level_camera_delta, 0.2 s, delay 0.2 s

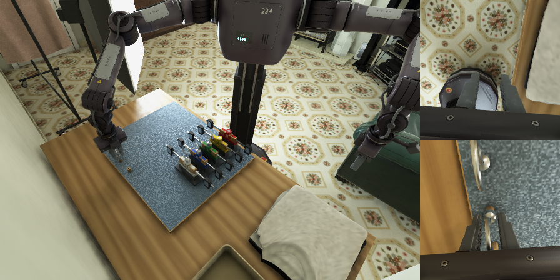R -391 730 607, 0 100 0, 74 0 68, 22. L 513 614 472, 0 100 0, -72 0 -70, 29. Base. Camera 1542, 0 73 69, 100 0 0

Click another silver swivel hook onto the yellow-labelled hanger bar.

R500500500500500500478 B500500500
